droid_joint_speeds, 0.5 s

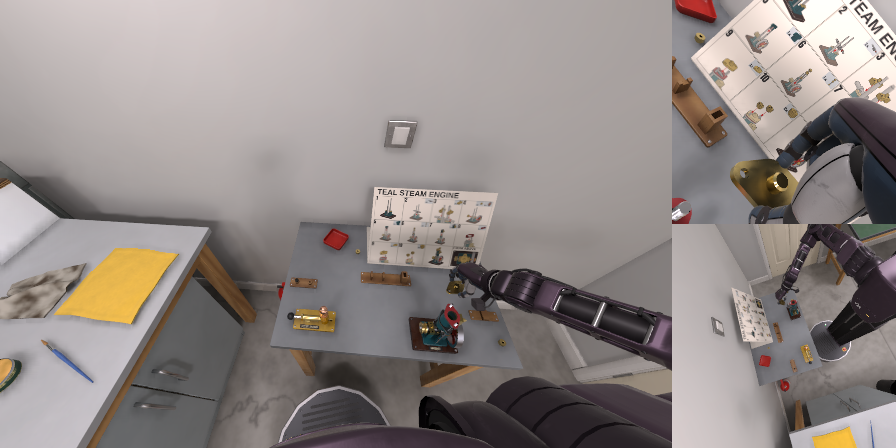R joints -58 80 19 112 32 -23 50, 353 -398 183, 3 1 -100, 100 2 3, 21, tips 13 15 104, 13 61 105, 5 37 52, -9 36 47, -18 35 42. Torso joints 809. Base. Camera 127 -17 768, 65 -11 -75, -17 -99 0

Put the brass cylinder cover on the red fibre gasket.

[-0.16, -0.25, 0.49, 0.01, 1.76, -0.18, -2.34, 0.92, 0.000, 0.000, 0.000, 0.000, 0.000, 0.000, 0.000, 0.000, 0.000, 0.000, 0.000, 0.000, 0.000, 0.000, 0.000, 0.000, 0.000, 0.000, 0.000]
